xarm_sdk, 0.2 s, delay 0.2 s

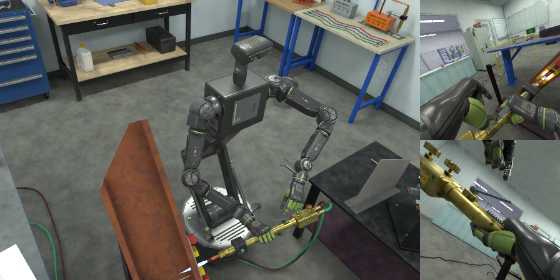R 577 -162 774, 80 7 -59, 59 0 81, 0, tips 76 59 100, 20 34 82, 6 28 75, -8 25 73, -19 25 74. L 523 -83 925, 2 -50 -86, -76 55 -34, 21, tips 15 -22 125, 15 -72 126, 6 -44 74, -10 -41 66, -21 -39 60. Base. Camera 1083 -973 2141, -60 47 -65, 57 82 6
right.set_servo_cartesian([576.6, -161.9, 773.6, 126.2, -2.4, 93.5])
right.set_gripper_position(0)
right.move_thumb(76.1, 58.7, 99.5)
right.move_index(20.0, 33.6, 82.3)
right.move_middle(5.7, 28.1, 74.9)
right.move_ring(-8.0, 24.6, 72.9)
right.move_little(-18.8, 25.4, 73.5)
left.set_servo_cartesian([522.5, -83.3, 925.2, -158.5, -21.7, -134.4])
left.set_gripper_position(182)
left.move_thumb(14.9, -22.2, 124.7)
left.move_index(15.0, -71.6, 126.0)
left.move_middle(5.8, -43.8, 74.0)
left.move_ring(-9.9, -40.7, 65.6)
left.move_little(-21.2, -38.9, 59.7)
base.move(0.0, 0.0, 0.0)

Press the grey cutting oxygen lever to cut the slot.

right.set_servo_cartesian([575.4, -162.1, 776.6, 127.2, -4.4, 93.3])
right.move_thumb(68.2, 79.2, 89.2)
right.move_index(19.6, 31.2, 79.7)
right.move_middle(5.6, 28.9, 70.5)
right.move_ring(-8.2, 24.8, 70.3)
right.move_little(-16.4, 25.2, 68.5)
left.set_servo_cartesian([522.3, -82.7, 926.3, -158.4, -21.8, -134.4])
left.set_gripper_position(157)
left.move_thumb(15.0, -24.0, 124.7)
left.move_index(15.4, -69.5, 126.0)
left.move_middle(5.8, -44.0, 74.2)
left.move_little(-20.2, -38.9, 59.6)
